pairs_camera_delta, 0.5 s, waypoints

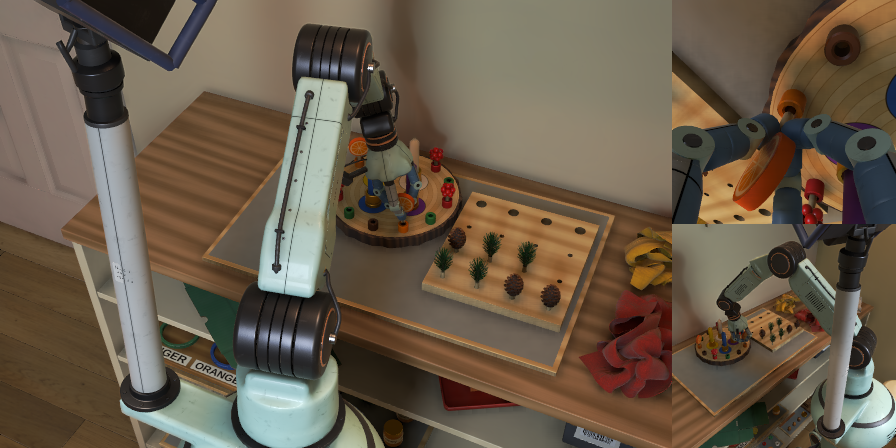R 126 -27 1746, 27 81 52, 13 -57 81, 2, tips 0 -12 146, 6 3 143, -5 6 144. Base. Camera 1258, -4 -73 -68

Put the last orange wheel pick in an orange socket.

position x=+1 y=+16 z=+14 grip=-2 thumb thumb_x=+0 thumb_y=+8 thumb_z=-4 index index_x=-4 index_y=-3 index_z=-2 middle middle_x=+5 middle_y=-7 middle_z=-3
